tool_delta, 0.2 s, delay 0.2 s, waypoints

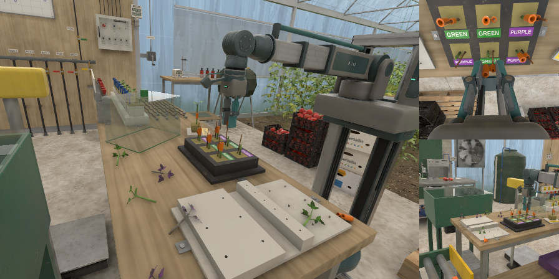R 76 182 662, -1 100 0, -47 0 88, 22. Camera 1174, 2 35 94, 100 -7 0

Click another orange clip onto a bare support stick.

R500501512500499501496
